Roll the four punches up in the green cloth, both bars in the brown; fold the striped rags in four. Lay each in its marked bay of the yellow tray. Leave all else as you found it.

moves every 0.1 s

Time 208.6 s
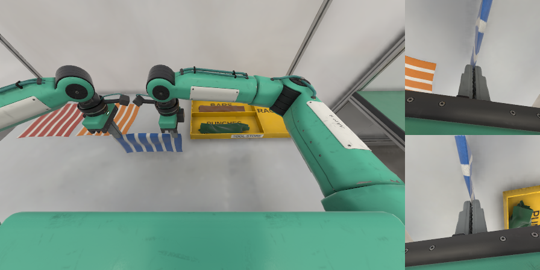C552 R478602333500600501499499600003e569561339 L424603331500600500501500400002e349555277 E500552

R501499487e498501500 L501498487
R501499494 L500499493
R501499498
hold
L501499500500501501500
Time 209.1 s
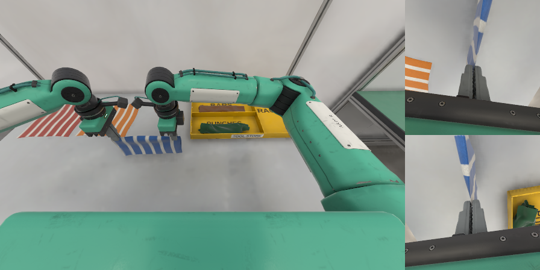C552 R478602331500600500499500600003e569562339 L424603329500600500501500400002e348555274 E500552

hold
L501499499500500500500
hold
hold
hold
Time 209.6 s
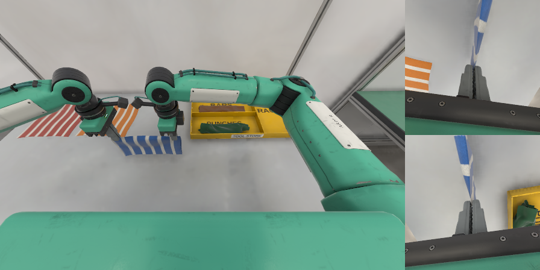C552 R478602331500600500499500600003e569562339 L424603329500600500501500400002e348555275 E500552

hold
hold
hold
hold
hold
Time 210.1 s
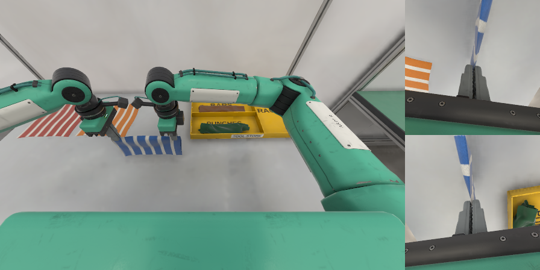C552 R478602331500600500499500600003e569562339 L424603329500600500501500400002e348555275 E500552

hold
hold
hold
hold
hold
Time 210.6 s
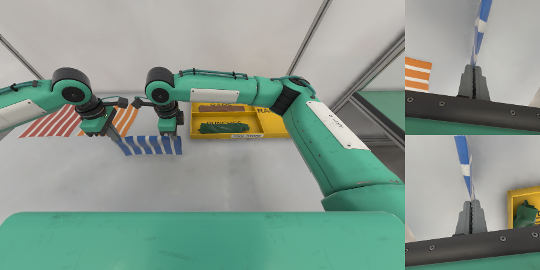C552 R478602331500600500499500600003e569562339 L424603329500600500501500400002e348555275 E500552

hold
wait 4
R501503501 L501503502
R501508504 L501507504
R501510506 L501510506
R501510506 L501510506
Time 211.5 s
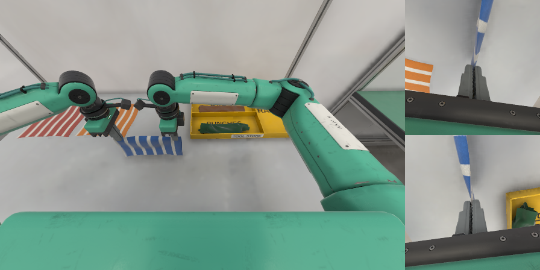C552 R478606333500600500499500600003e569563338 L424607331500600500501500400002e348556276 E500552

R501510506 L501510506
R501510507 L500510507
R500509509498501500500 L501509508499500500500
R500508510496501500500 L501507510497500500500
R501506512495500501500 L501506513495500501500
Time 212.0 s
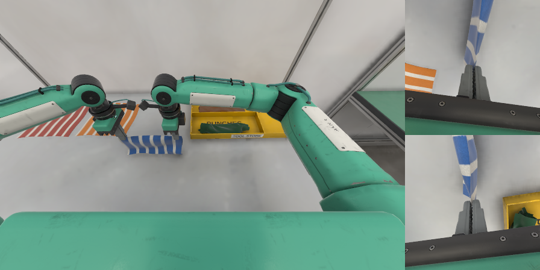C552 R477612339500600496500504600003e569567338 L424612337500600496501496400002e350558280 E500552

R501506514494500501500 L501506514494500500500
R501506515494500500500 L501505514494500500500
R501505514494500500500 L500505514494500500500
R501505513494500500500 L500506514493500500500
R500507513493500500500 L501507514493500500500
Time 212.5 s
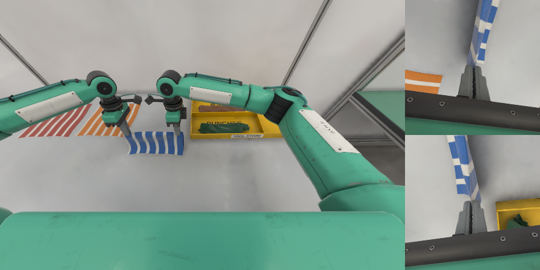C552 R478615347500599484500516599003e568570338 L424616345500599483500483401002e355560289 E500552

R500508515493500500500 L501508514493500500500
R501509515493500500500 L501509515493500500500e513501520
R501510515493500500500 L501510515493500500500
R501511515492500500500e488504499 L501510515493500500500
R500512515492500500500 L501511514492500500500
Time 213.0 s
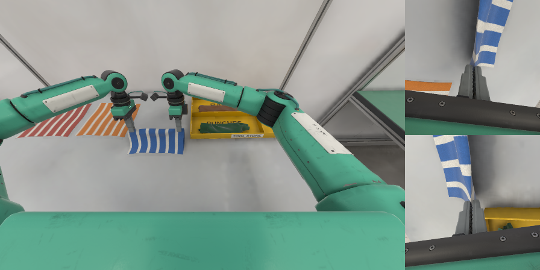C552 R477621356500595468500532595003e564573337 L424621354501595469501469405002e361562298 E500552

R500512514493500500500 L500512514492500501500
R501512514493500500500 L500512515493500501500
R501511514493500500500 L501511514493500500500
R501510513493500500500 L501510513493500500500
R500509511494500500500 L501509511494500500500
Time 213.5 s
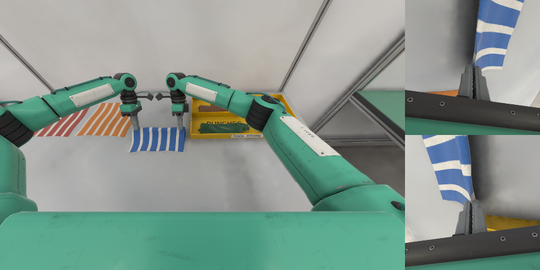C552 R477628364500589455500545589003e555576336 L424628362500589455501455411002e370566308 E500552

R500508509495500500500 L501508509495500500500
R501507508496500500500 L501506507496500500500
R501506507496500500500 L501506507496500500500
R501506507496500500500 L501506507496500500500
R501506507496500500500 L500506507496500500500
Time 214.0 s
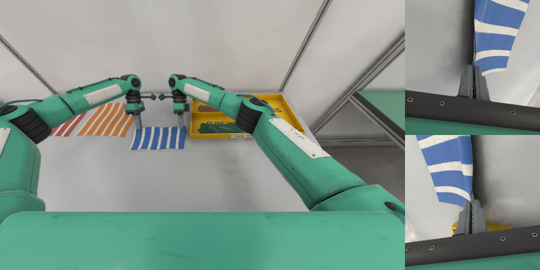C552 R477632369500585447499553585003e546577334 L424633366501585448501448415002e377569314 E500552

R501507507496500500500 L500506507496500500500
R501506507497500500500 L501506506496501501500e517502513
R501505505497500500500 L501505506497501501500e516500512
L501502503499500500500e510501508
Le504502503
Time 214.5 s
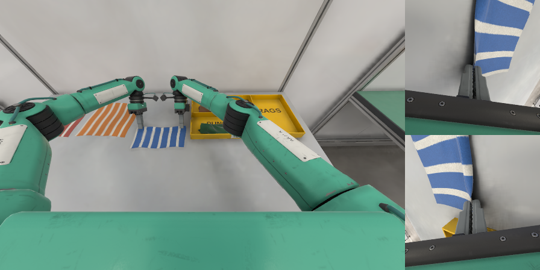C552 R477635372500582443499557582003e534577331 L423636369500582443500443418002e383570318 E500552

R502499498 L501499499500500500500
hold
hold
hold
hold
R502498497
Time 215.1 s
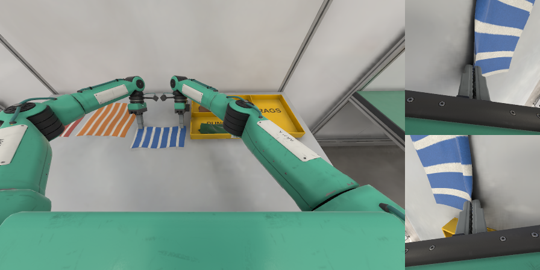C552 R477636372500582443499557582003e534577331 L423636370500582443500443418002e383570318 E500552

R502498496
hold
hold
hold
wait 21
R502498499500500500510 L501497500500500500510
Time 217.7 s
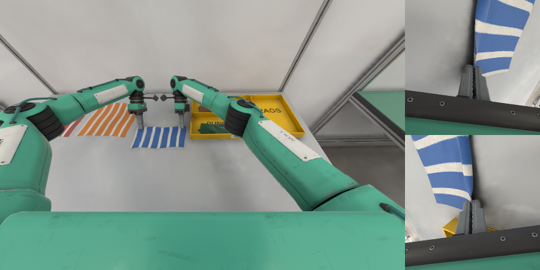C552 R477635372500582443499557582003e536577331 L423636370500582443500443418002e383570318 E500552

R502497501500500500509 L501497502500500500509
R501496502 L501496503
R501496501 L501496503
R501495500502499500500 L501496502502499500500
R502494501504499500500 L500495502503499500500
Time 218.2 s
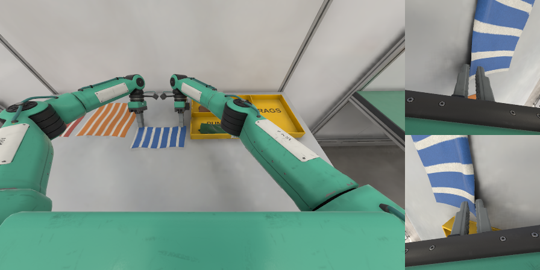C552 R477634374500583444499556583012e533575330 L424635372500583444501444417011e384569319 E500552

R502491502506500500503 L500491502506500500500
R502488502509501500500 L502488504510501500503
R502485501512502500500 L501485506512502500500
R500485498514505500500 L502484507513504500500
R498488491511509501500e532496507 L504488507512508500500e495489498
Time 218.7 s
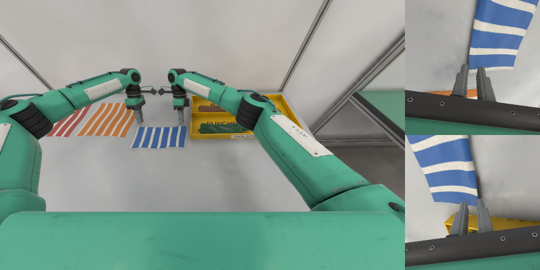C552 R477628375499592460503540592015e547573335 L424629375499591460497460409014e378565316 E500552

R496492484508513501504 L506492507509513499504
R496495481506516500500 L507495507506515498500
R495496480505516500500 L507496506505515498500
R493496480504516500500 L508497505505515498500
R492497480504516500504 L509497504504516498504
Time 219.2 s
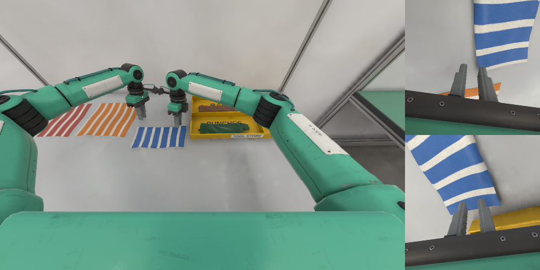C552 R474625366490596474529528592019e561574336 L427626379493596473471472408018e379562316 E500552

R492498481504517500500 L510497503504516498500
R492498483503517500500 L510497502504516498500
R491498484503516499500e502499500 L511498501503516498500
R490498484503516499504e499496501 L511498500503516498504
R490498485503517499500e499499500 L511498499503516497500
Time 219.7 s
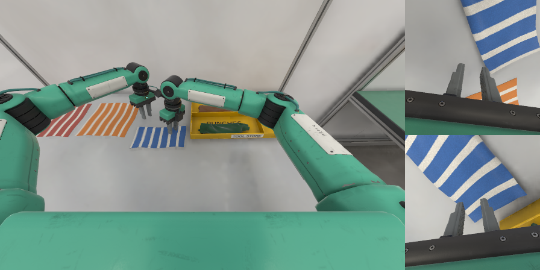C552 R468625357485598485557521580027e565574337 L432625380490598481443479420026e380562317 E500552

R490497485503517499500 L512498498502516497500
R490498486503516498500 L512498498502516497500
R490498488503516498505 L512498497502516497505e502497502
R490498489503516498500 L512498495502516497500
R490498489503516498500 L512497495502516496500
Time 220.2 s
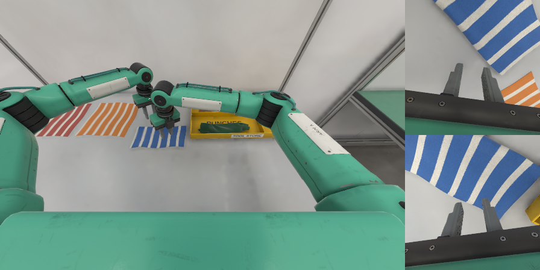C552 R462624350486599496580514559032e561573337 L439625379491599488420486442031e380560317 E500552

R489498490503517497500 L512498494501516496500
R490498491503517497504 L512498493501516497504
R490499492502516497500 L512498493501517497500
R491499493502516497500e484496498 L512499491501517496500
R491499493502517497500e483495498 L511500490500516496500
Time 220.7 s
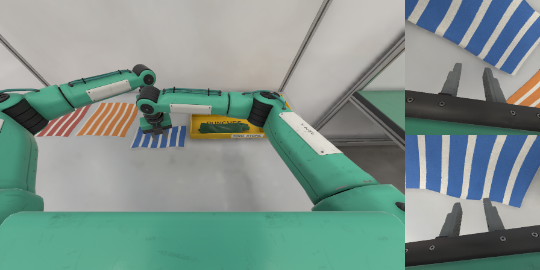C552 R456624346492600504595507531036e553572336 L445625376495600492405493470035e379562316 E500552

R491500494502517497504e483496498 L511500490500516496504
R491502495502516497500 L511501490500516496500
R492503496502515497500 L509503490499515497500
R495509497501511498500 L507509492499511498500
R498514498500506499500 L505514494500506498500
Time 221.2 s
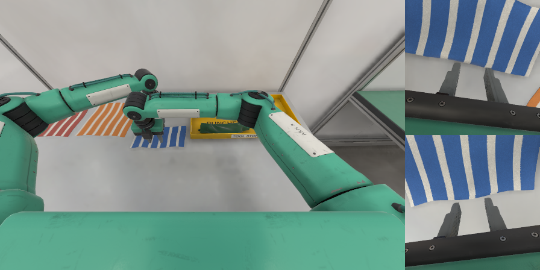C552 R451626344499600509600500503040e544571335 L449627371499600491400499497039e378564316 E500552

R500514499 L502514497500503499500
R501510499 L500511499
R501505498 L501505499
R501501499
L501499499
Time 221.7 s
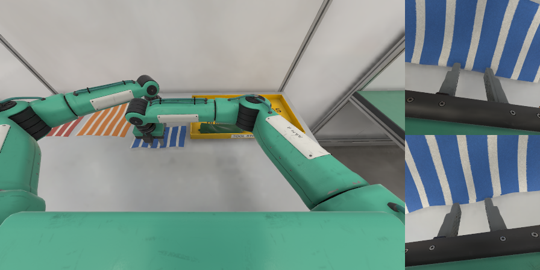C552 R451631344500600509600500501040e543574334 L450632370500600491400500500039e378566316 E500552

R501499499
hold
hold
R501499500
hold
R501499500
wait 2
R500502500 L501501499
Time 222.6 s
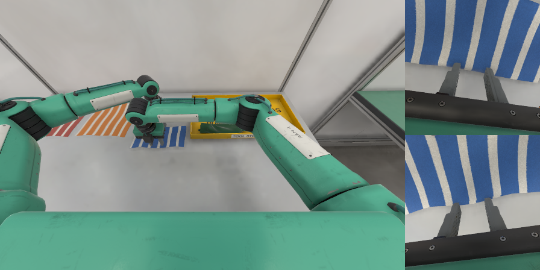C552 R451631344500600509600500501040e544574334 L450632370500600491400500500039e378566315 E500552

R498505500 L502504498
R498506500 L502506498
R498506500 L502506499
R499505500 L501505499
R499504499 L501503499
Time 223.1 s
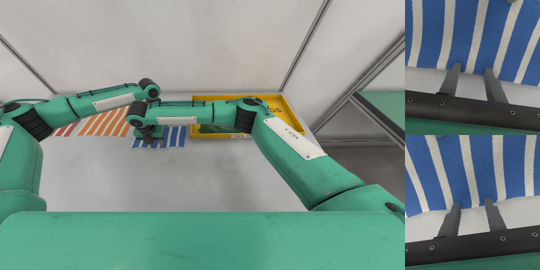C552 R450635345500600509600500501040e542576333 L450636370500600491400500500039e379568316 E500552

R500504499 L501503499
R500504499 L501503499
R501504500 L501503499
R501503499 L501503499
hold
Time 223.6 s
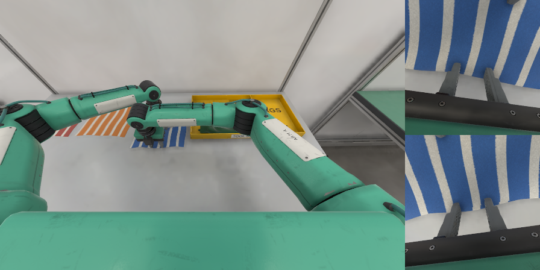C552 R449637345500600509600500501040e542577333 L450638370500600491400500500039e379569316 E500552

hold
hold
hold
R501501499500500500493 L501500499500500500493
hold
hold
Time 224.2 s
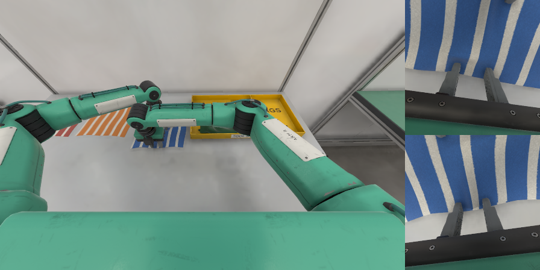C552 R449637345500600509600500501033e542577333 L450638370500600491400500500039e379569316 E500552

L500500499500500500504
hold
L501500499
R501500499500500500496 L501500499500500500495e502498502
hold
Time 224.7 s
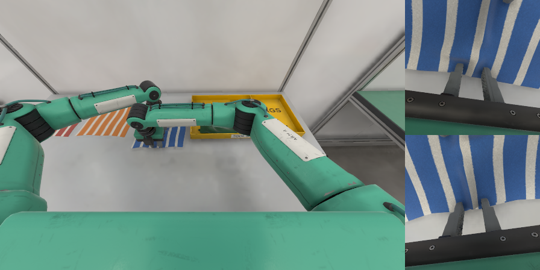C552 R449637345500600509600500501029e542577333 L450638370500600491400500500029e379568316 E500552

hold
hold
R501501500500500500494 L501500499500500500494
hold
hold
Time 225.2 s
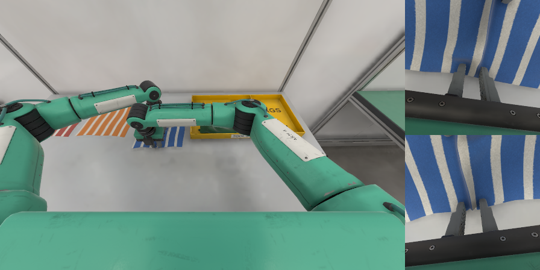C552 R449637345500600509600500501023e541577333 L450638370500600491400500500023e379568316 E500552

hold
R502500499500500500495 L500500500500500500495
hold
R501501499
hold
R501501499500500500495 L500501499500499500495
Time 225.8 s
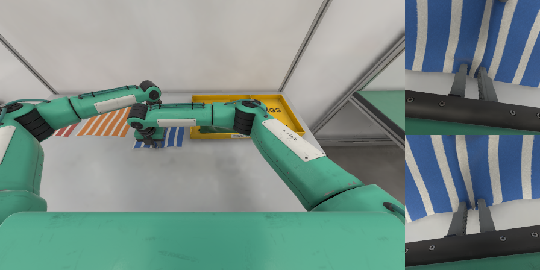C552 R449637345500600509600500501018e542577333 L450638370500600491400500500018e379568316 E500552

hold
L501500499
hold
R501500499500500500495 L501500499500501500496
hold
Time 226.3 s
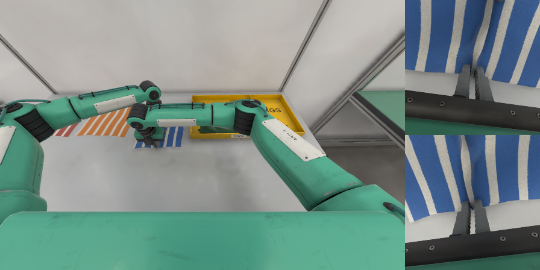C552 R449637345500600509600500501008e542577333 L450638370500600491400500500009e379568316 E500552

hold
hold
R501501499500500500497 L501500499500500500497
hold
R501500499500500500503 L501500499500500500503
hold
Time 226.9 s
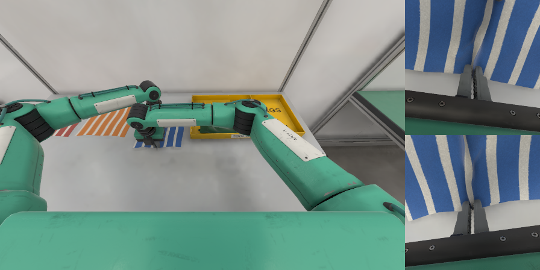C552 R449637345500600509600500501006e541577333 L450638370500600491400500500005e379568316 E500552

R501501499500500500495 L501500499500500500495
hold
hold
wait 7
R501496499500501500500 L500495499
R501490499 L500490499
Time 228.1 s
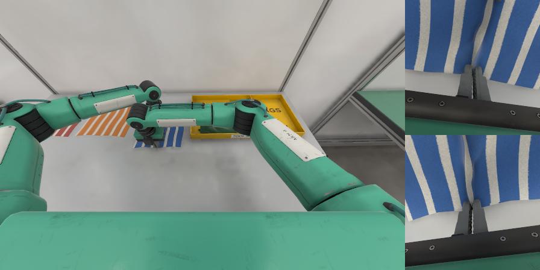C552 R449637345500600509600500500004e541577333 L450637370500600491400500500004e379568316 E500552

R501484499500501500500 L501484499501501500500
R502481499500501500500e500489502 L502480499
R502480499500501500500e500489502 L501479499500501500500
R501480499500501500500e499488502 L501480499
R500479499500501500500e499491501 L501479499500502501500
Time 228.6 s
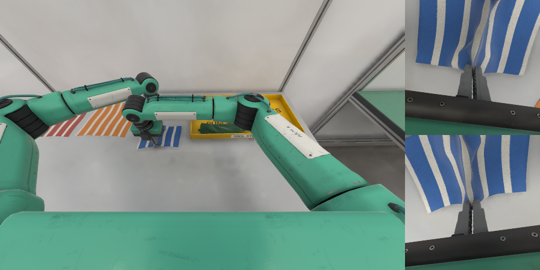C552 R450628345500600509600500498004e542572334 L450628370500600491400500501004e378564316 E500552

R500477499500501500500e499490501 L501478499
R502475499500501500500 L501475499500501500500
R501473499500501500500 L501473499500501500500
R501473499500502500500 L501472499
R502473499500501500500 L501473499500501500500
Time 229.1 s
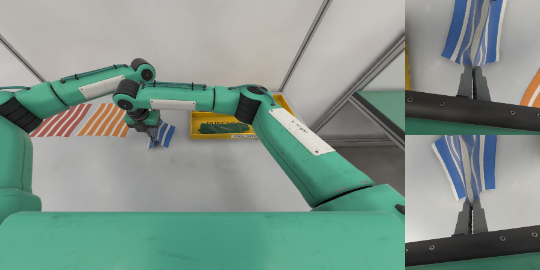C552 R449614345500600509600500496004e542566335 L450615370499600492400500504004e378559316 E500552

R506474498500498500500 L502474498499498500500
R511476498500494500500 L505476497500494500500
R517482497500490500500 L507481496500490500500
R522487496500486500500e521492505 L508486495500487500500e502492502
R523490497500484500500 L508490495500485500500
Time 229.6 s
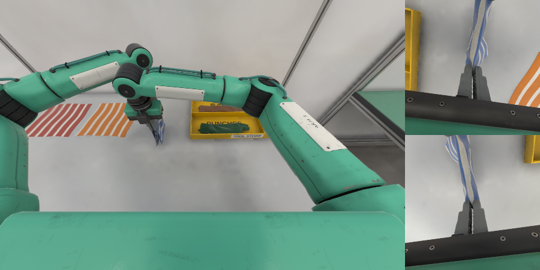C552 R456603343499600509599500510004e549560337 L452604369501600492401500490004e378554316 E500552

R524492497500484500500 L508493494500484500500
R523494497500484499500 L509494494499483500500
R523495498500484499500 L509495493500483500500
R523496498500484500500 L509496493500484500500
R523497498500484500500 L509496493500484500500
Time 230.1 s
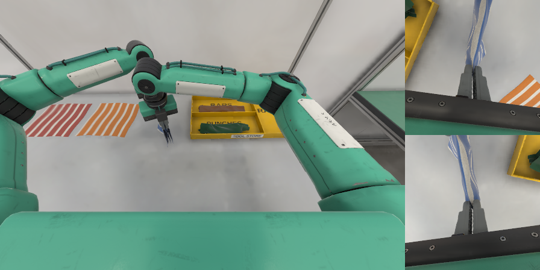C552 R469600343496600508592500540004e562559338 L457601366503600492409500459003e378553316 E500552

R523497499500483500500 L509496492500484500500
R522497500500483500500 L509496491500484500500e500496500
R522497500500484500500 L509496491500483500500
R522497500500484499500 L510497491500483500500
R522497501500484499500 L511497490500484500500
